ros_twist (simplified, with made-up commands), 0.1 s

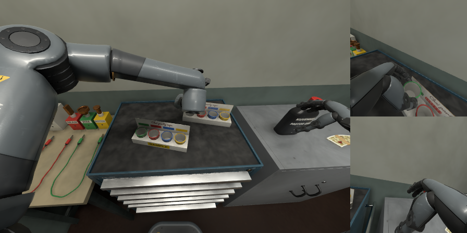R 453 -481 156, 52 18 -84, 80 -45 40, 88, tips 16 -6 123, 28 99 124, 6 99 125, -17 98 121. L 602 -74 104, 50 -47 -73, -60 -79 10, 24, tips 17 -19 124, 26 -74 124, 6 -44 67, -13 -42 60. Camera 133 -1 464, 73 0 -69, 0 -100 0

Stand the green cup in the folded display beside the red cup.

right_twist: {linear: {x: -0.001, y: 0.000, z: 0.000}, angular: {x: 0.00, y: 0.00, z: 0.00}}
right_gripper: {position: 0.088}
right_thumb: {thumb_x: 0.000, thumb_y: 0.000, thumb_z: 0.000}
right_index: {index_x: 0.000, index_y: 0.000, index_z: 0.000}
right_middle: {middle_x: 0.000, middle_y: 0.000, middle_z: 0.000}
right_ring: {ring_x: 0.000, ring_y: 0.000, ring_z: 0.000}
left_twist: {linear: {x: 0.000, y: -0.001, z: 0.000}, angular: {x: 0.00, y: 0.00, z: 0.00}}
left_gripper: {position: 0.009}
left_thumb: {thumb_x: 0.000, thumb_y: 0.000, thumb_z: 0.000}
left_index: {index_x: 0.000, index_y: 0.000, index_z: 0.000}
left_middle: {middle_x: 0.000, middle_y: 0.000, middle_z: 0.000}
left_ring: {ring_x: 0.000, ring_y: 0.000, ring_z: 0.000}
